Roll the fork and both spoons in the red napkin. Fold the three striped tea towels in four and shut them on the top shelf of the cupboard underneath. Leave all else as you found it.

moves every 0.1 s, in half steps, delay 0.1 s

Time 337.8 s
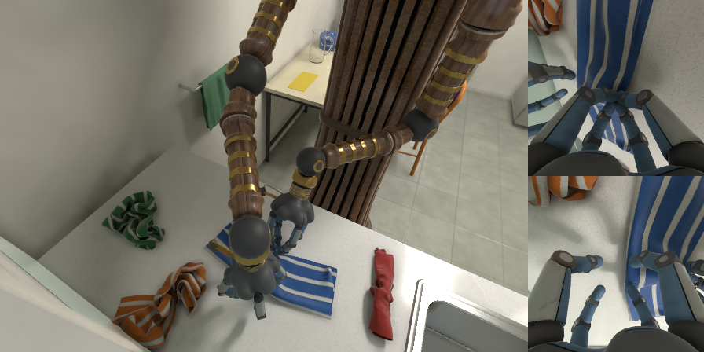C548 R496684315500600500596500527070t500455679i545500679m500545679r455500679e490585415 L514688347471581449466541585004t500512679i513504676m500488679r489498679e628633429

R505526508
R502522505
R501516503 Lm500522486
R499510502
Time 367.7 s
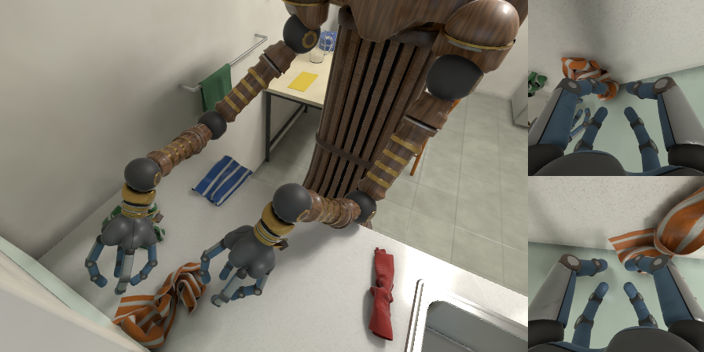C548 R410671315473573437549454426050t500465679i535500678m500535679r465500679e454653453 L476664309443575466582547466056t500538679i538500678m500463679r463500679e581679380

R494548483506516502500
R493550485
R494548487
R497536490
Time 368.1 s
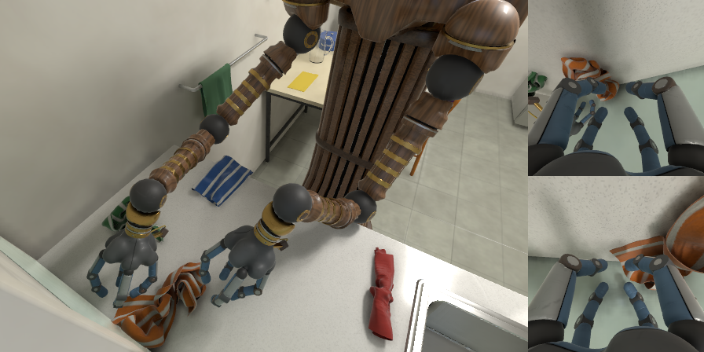C548 R407680311464576446538459417050t500465679i535500678m500535679r465500679e457653447 L476664309443574466582547466056t500538679i538500678m500463679r463500679e581679380

R500524496
R503510499
R502502501
hold
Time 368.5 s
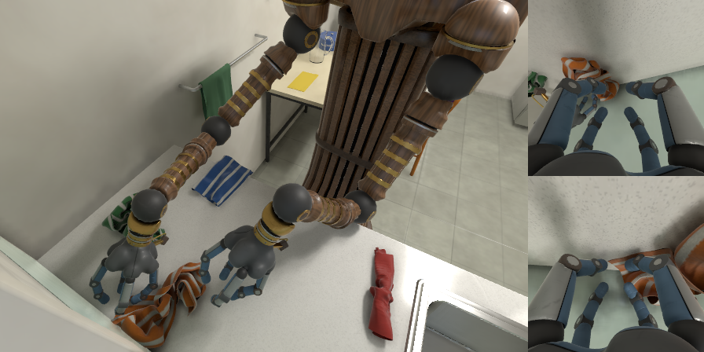C548 R406688309464576446538459417050t500465679i535500678m500535679r465500679e458654446 L476664309443574466582547466056t500538679i538500678m500463679r463500679e581679380

hold
R505498508
R506498517e495502509
R509498527e494508517
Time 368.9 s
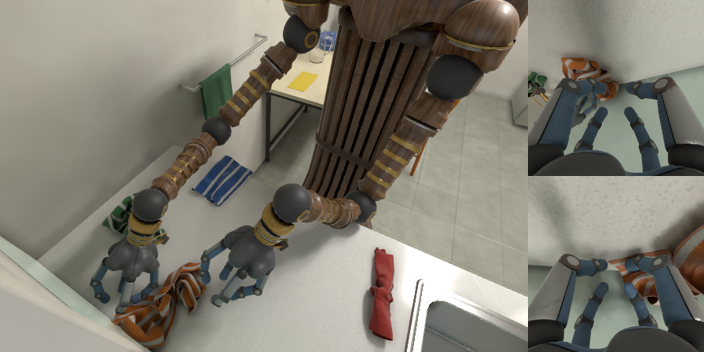C548 R407688310464576446538459417050t500465679i535500678m500535679r465500679e458654447 L476664309443574466582547466056t500538679i538500678m500463679r463500679e581679380

R511496534
R512498537
R510498536
R509500531
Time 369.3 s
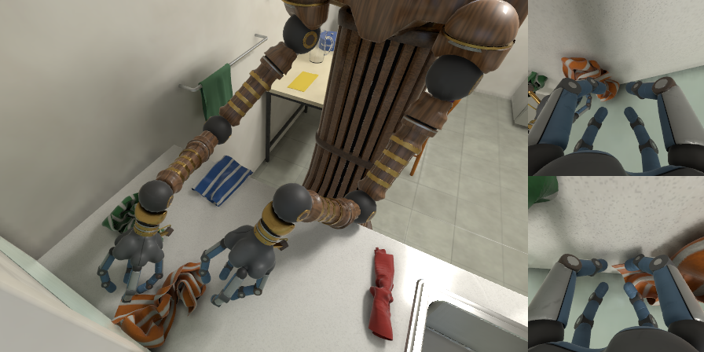C548 R408688316464576446538459417050t500465679i535500678m500535679r465500679e458658453 L476664309443574466581547466056t500538679i538500678m500463679r463500679e581679380

R510498525
R507498520
R506498513
hold
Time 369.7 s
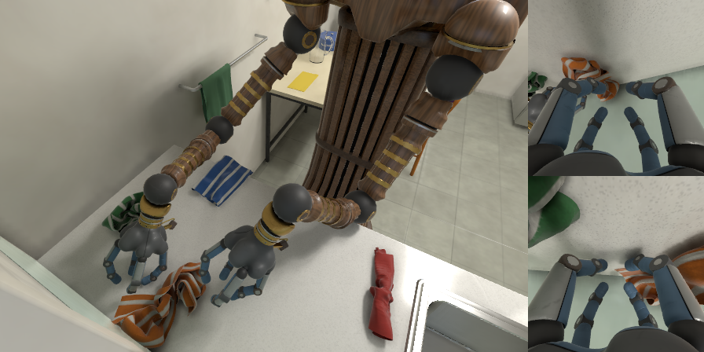C548 R409688322464576446538459417050t500465679i535500678m500535679r465500679e459662458 L476664309443574466581547466056t500538679i538500678m500463679r463500679e581679380

hold
hold
R499488502506500496500t500494500i506500500m500506500r494500500
R499480502511502489500t500491500i509500500m500509500r491500500
R499474502513502483500
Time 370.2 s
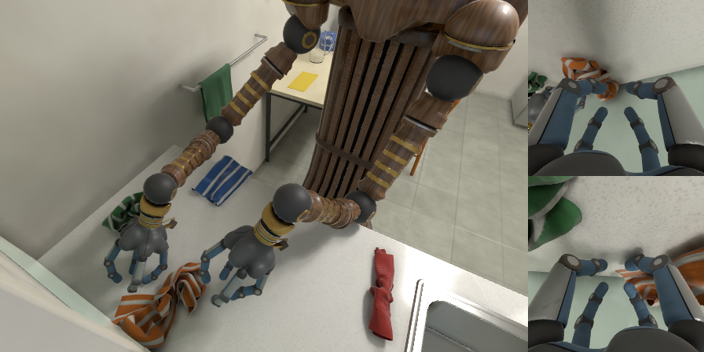C548 R409688323465578447537460416052t500464679i536500678m500536679r464500679e458661458 L476664309443574466582547466056t500538679i538500678m500463679r463500679e581679380

R501476503517500479500
R499476504523500479500
R504480506526500482500
R505484508527500485500
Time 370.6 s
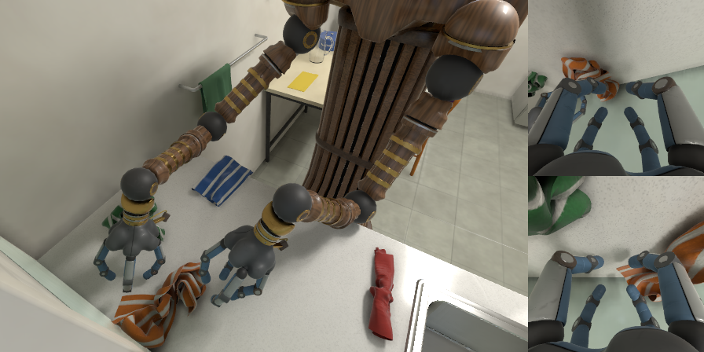C548 R409683324476588458531466411067t500457679i544500678m500543679r456500679e453651450 L476664309443574466582547466056t500538679i538500678m500463679r463500679e581679380

R505488510527500485500
R505490508527500485500
R505492508527500485500
R505492508524500488500
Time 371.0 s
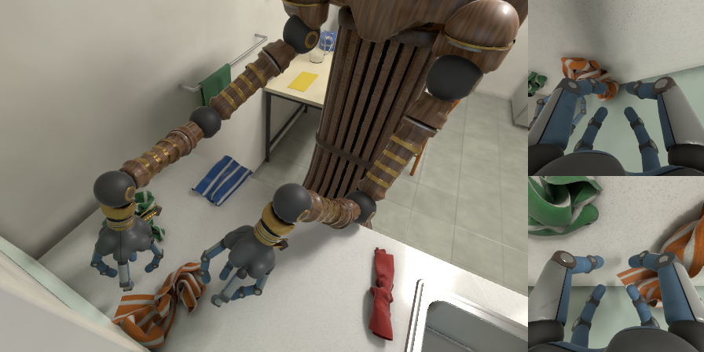C548 R410682326487596477528481406068t500457679i544500678m500544679r456500679e451638439 L476664309443574466582547466056t500538679i538500678m500463679r463500679e581679380

R505492508519500490500
R505494508514500492500
R506494507510500495500
R505496504505500498500
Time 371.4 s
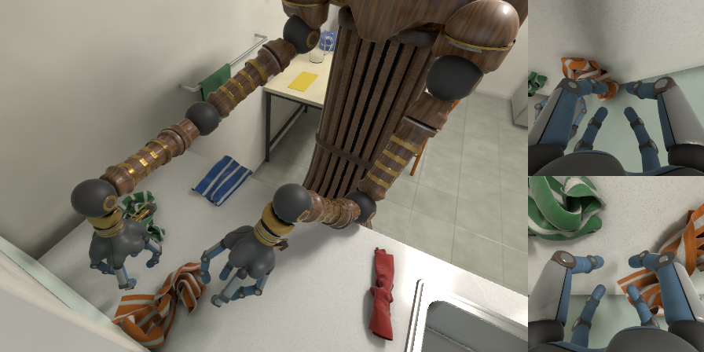C548 R410681328496600492527493404068t500457679i544500678m500544679r456500679e452628430 L476664309443574466582547466056t500538679i538500678m500463679r463500679e581679380

hold
hold
hold
R504500495497500501500t500505500i495500500m500495500r506500500
R504502489494500504500t500511500i490500500m500489500r511500500
